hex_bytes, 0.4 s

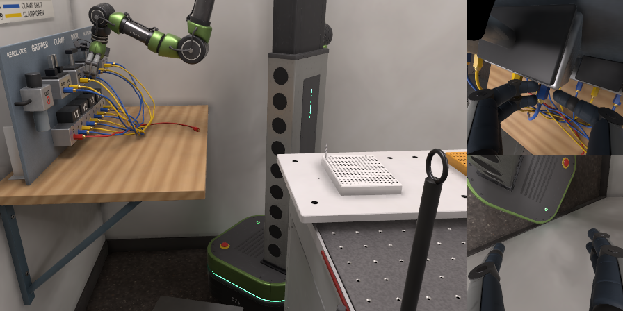R 285 722 1756, -39 92 11, -91 -40 12, 126, tips 0 -75 146, 12 74 147, -12 74 147. L -527 275 1453, -19 86 -47, -23 43 87, 20, tips 0 20 130, 12 -17 130, -12 -17 130. Base. Camera 1346, 0 37 93, 100 1 0

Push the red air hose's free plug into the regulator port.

8008008008008008000008008008008008008008008008007937C2657815826835D2F8008108018007EF8068007E37FB800800800
